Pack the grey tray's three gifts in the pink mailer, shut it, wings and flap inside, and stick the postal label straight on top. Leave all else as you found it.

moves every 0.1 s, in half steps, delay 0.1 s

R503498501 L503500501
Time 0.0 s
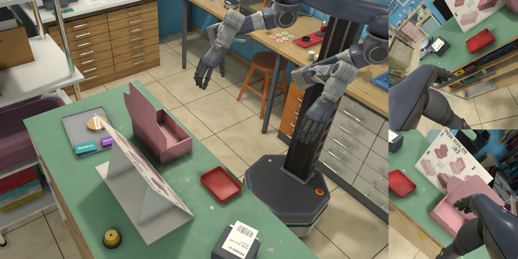C542 R523692540500600500430500428096t515488623i521606624m504606625r487607622l472604602e532685623 L611714494500600500570500572096t515512623i521394624m504394625r487393622l472396602e625706572

R497496511500502500500
R487492526500506500500
R476486546500512500500
R461482566500516500500
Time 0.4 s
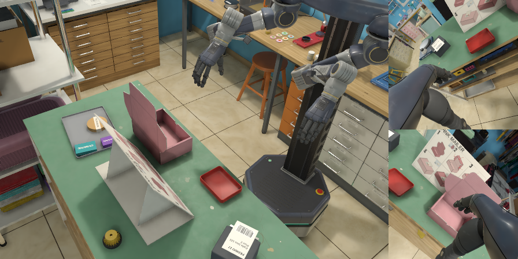C542 R522692543500600500429500430096t515488623i521606624m504606625r487607622l472604602e533685625 L611714494500600500570500572096t515512623i521394624m504394625r487393622l472396602e625706572

R451480581500520500500e504496555
R448478587501522502500
R446476588501522502500
R446476588500522500500
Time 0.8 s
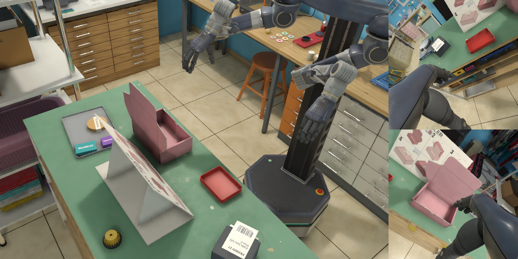C542 R510687562500600500418500442096t515488623i521606624m504606625r487607622l472604602e534684636 L611714494500600500570500572096t515512623i521394624m504394625r487393622l472396602e625706572

R449476584500522500500e510490550
R452478578500520500500
R462482563503516501500
R475488544503512501500
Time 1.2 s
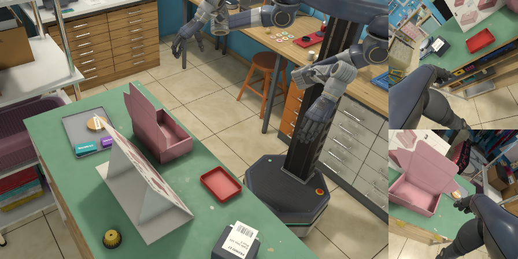C542 R498683579500600499410500456096t515488623i521606624m504606625r487607622l472604602e536683647 L611714494500600500570500572096t515512623i521394624m504394625r487393622l472396602e625706571

R487492526
R499496510500502500500
hold
hold
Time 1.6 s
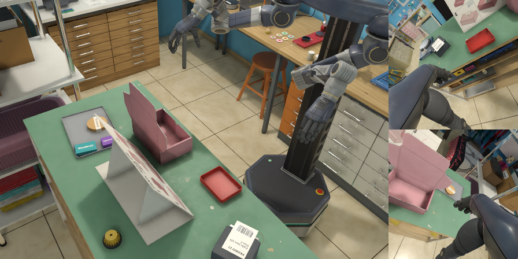C542 R496681584500600500409500460096t515488623i521606624m504606625r487607622l472604602e537682650 L611714494500600500570500572096t515512623i521394624m504394625r487393622l472396602e624706571

hold
hold
hold
R506496499
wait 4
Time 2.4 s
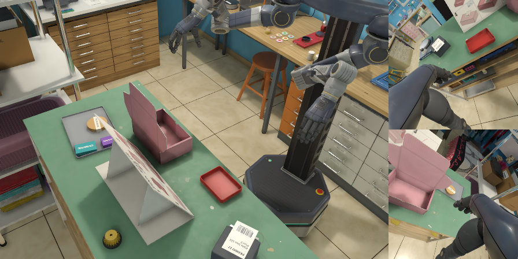C542 R496681584500600500409500460096t515488623i521606624m504606625r487607622l472604602e537682650 L611714494500600500570500572096t515512623i521394624m504394625r487393622l472396602e625706571

L502496499
L497490495498500504500
L492484491497500506500e498502488
L488476486496500509500e498504480
L483470482494500513500e497504474
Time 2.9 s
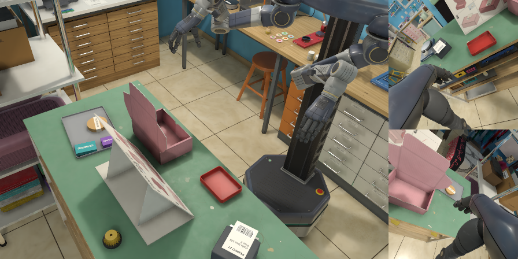C542 R496681584500600500409500460096t515488623i521606624m504606625r487607622l472604602e537682650 L610712493498600499570502572096t515512623i521394624m504394625r487393622l472396602e624706570

L479462480492502514500e495504471
L475454477490502515500e494504465
L475446475489502518500e495506459
L473442476488504519500e496508452
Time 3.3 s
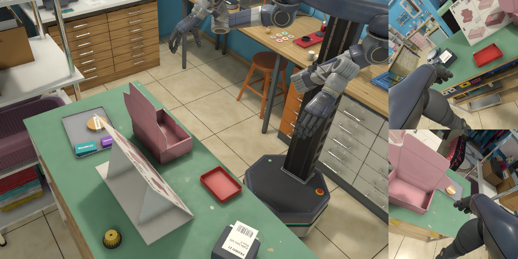C542 R496681584500600500409500460096t515488623i521606624m504606625r487607622l472604602e537682650 L604704488488599493570513571096t515512623i521394624m504394625r487393622l472396602e623707564

L473438476486504520500e500506447
L472434479486506520500e502508443
L472434484487508517500e506506437
L472436488487510514500e509508435
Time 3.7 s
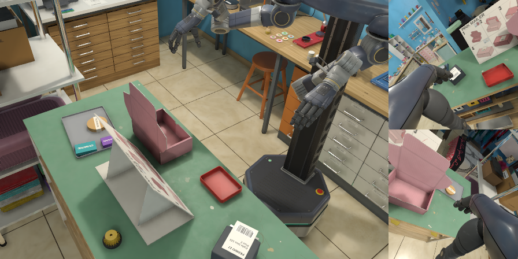C542 R496681584500600500409500460096t515488623i521606624m504606625r487607622l472604602e537682650 L597690483475595484569530566096t515512623i521394624m504394625r487393622l472396602e622708552

L474440492486512512500e514508432
L475448496486514508500e520510431
L476458502487514505500e527510430
L479468507489514501500e531508429
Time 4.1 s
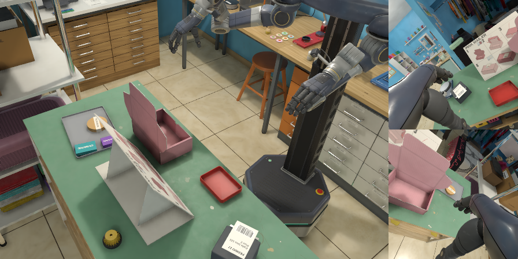C542 R496681584500600500409500460096t515488623i521606624m504606625r487607622l472604602e537682650 L590677480466591477572541556096t515512623i521394624m504394625r487393622l472396602e625709537

L483482510494516497500e537506428
L490490506495510496500e545506429
L502492496495502498500e551506432
L513494490495496498500e556504433
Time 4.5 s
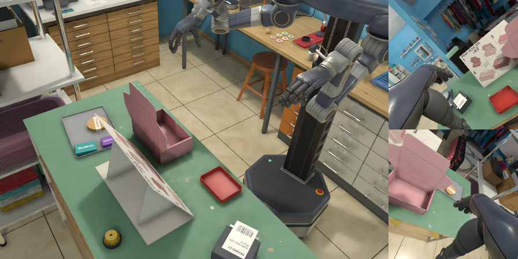C542 R496681584500600500409500460096t515488623i521606624m504606625r487607622l472604602e537682650 L586672482465590475577543546096t515512623i521394624m504394625r487393622l472396602e633711521

L516504491496494498500e564502438
L517516493500494496500e568504445
L519526494502494495500e569502452
L519536494504494491500e572502457
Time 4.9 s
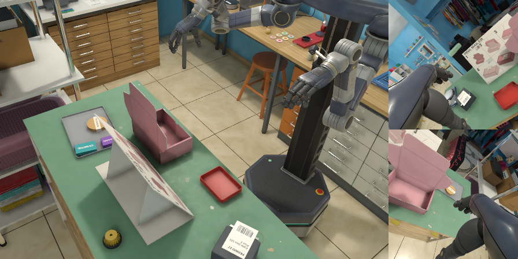C542 R496681584500600500409500459096t515488623i521606624m504606625r487607622l472604602e537682650 L588674480469590471577542548096t515512623i521394624m504394625r487393622l472396602e646711508

L522546494507494489500e573500463
L526554497510492490500e573500470
L530558499512492489500e571500476
L531560501514492488500e568498482
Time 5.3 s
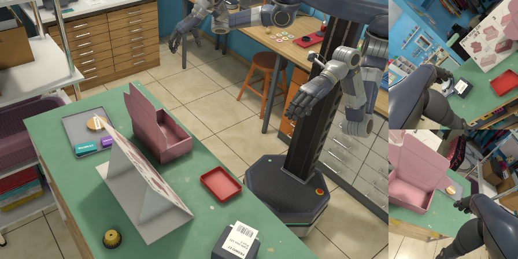C542 R496681584500600500409500459096t515488623i521606624m504606625r487607622l472604602e537682650 L592684479477594474577534554096t515512623i521394624m504394625r487393622l472396602e662712500

L533560502514492488500e564496487
L534560504516492488500e560498491
L533558506516490488500e555498496
L533556509515490489500e550496499
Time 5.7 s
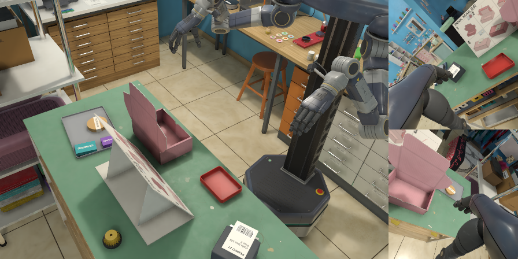C542 R496681584500600500409500460096t515488623i521606624m504606625r487607622l472604602e537682650 L599697479488598483576520562096t515512623i521394624m504394625r487393622l472396602e676712497

L533550509515492489500e547498501
L530544508514492492500e539498501
L527538510512494493500e533498502
L524532509510494494500e527498503
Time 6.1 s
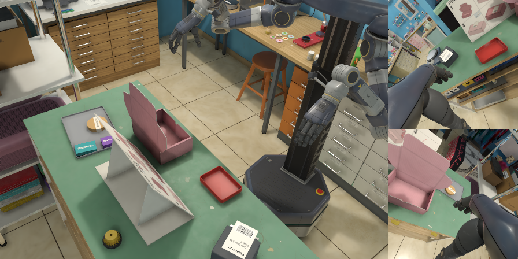C542 R496681584500600500409500460096t515488623i521606624m504606625r487607622l472604602e537682650 L606708481495600492573509568096t515512623i521394624m504394625r487393622l472396602e686711497

L520524507509494495500e520498503
L515516505505496497500e513498502
L509508504503498498500e507498501
hold
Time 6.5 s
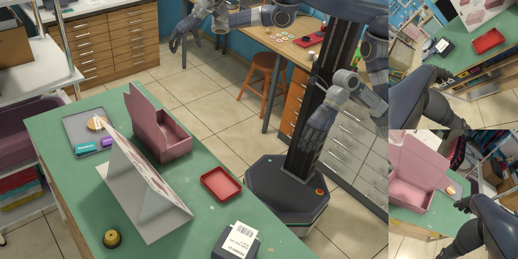C542 R496681584500600500409500460096t515488623i521606624m504606625r487607622l472604602e537682650 L610715483499600499570501572096t515512623i521394624m504394625r487393622l472396602e691711498

L503500501
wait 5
L505498502
hold
hold
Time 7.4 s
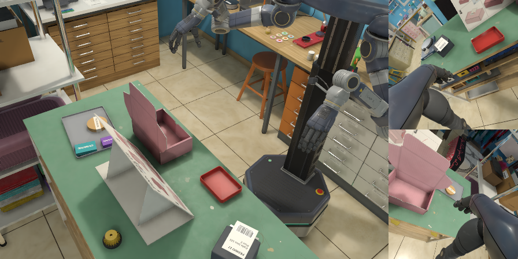C542 R496681584500600500409500460096t515488623i521606624m504606625r487607622l472604602e537682650 L611715483500600500570500572096t515512623i521394624m504394625r487393622l472396602e692711498

hold
B500499501
B502494504
B505485509
B509476514
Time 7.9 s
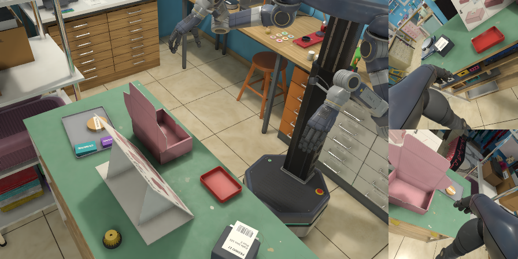C542 R496681583500600500409500459096t515488623i521606624m504606625r487607622l472604602e536682650 L611715484500600500569500572096t515512623i521394624m504394625r487393622l472396602e691711499

B512469519
B514462524
B517455528
B519449532
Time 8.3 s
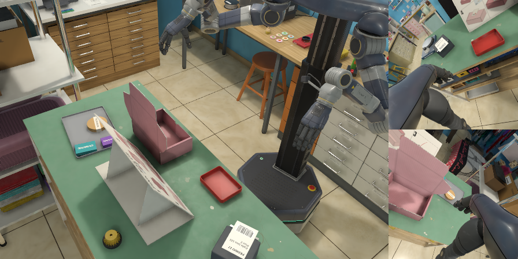C542 R486681581500600500411500455096t515488623i521606624m504606625r487607622l472604602e521682648 L606715486500600500566500575096t515512623i521394624m504394625r487393622l472396602e684711506

B521444535
B523440537
B524438538
B525436540
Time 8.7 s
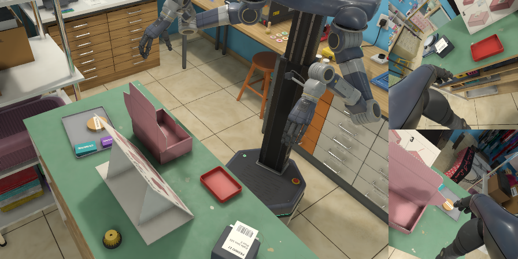C542 R464681572500600500416500445096t515488623i521606624m504606625r487607622l472604602e493682644 L593715492500600500557500582096t515512623i521394624m504394625r487393622l472396602e670711520

L500500500 B525436540
B525437540
B524439538
B522441537
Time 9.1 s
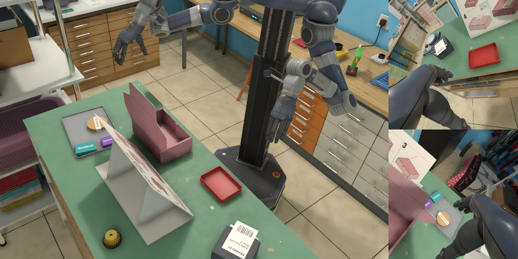C542 R440681560500600500424501435096t515488623i521606624m504606625r487607622l472604602e461682635 L578715496500600500547500589096t515512623i521394624m504394625r487393622l472396602e652711533

B520446534
B519451531
B516457526
B513463522
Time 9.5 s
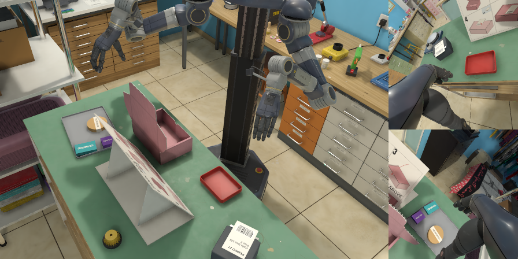C542 R421681548501600500431501428096t515488623i521606624m504606625r487607622l472604602e435682624 L566715499500600500537500593096t515512623i521394624m504394625r487393622l472396602e635711543

B511471518
B508480513
B504488508
hold
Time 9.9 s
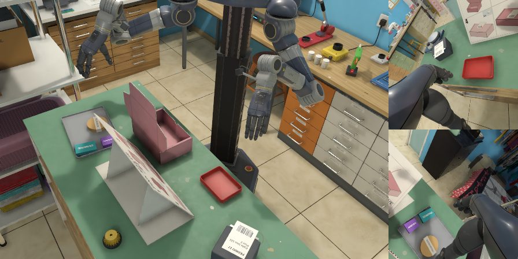C542 R412681540501600500435501424096t515488623i521606624m504606625r487607622l472604602e421682617 L558715499500600500532500595096t515512623i521394624m504394625r487393622l472396602e626711548

hold
hold
hold
hold
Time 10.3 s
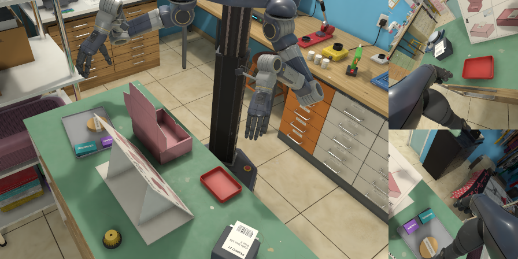C542 R412681540500600500436500424096t515488623i521606624m504606625r487607622l472604602e420682617 L559715500500600500531500595096t515512623i521394624m504394625r487393622l472396602e625711548

hold
hold
hold
hold
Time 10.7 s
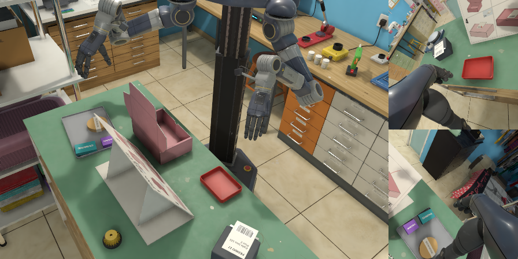C542 R411681539500600500435500424096t515488623i521606624m504606625r487607622l472604602e420682617 L558715499500600500531500595096t515512623i521394624m504394625r487393622l472396602e625711548

R503504501 L503504501
R501516502e501518497 L501518502e499518498
R501532502e499534498 L501532502e500534496
R501544502e499544498 L501544502e499544498
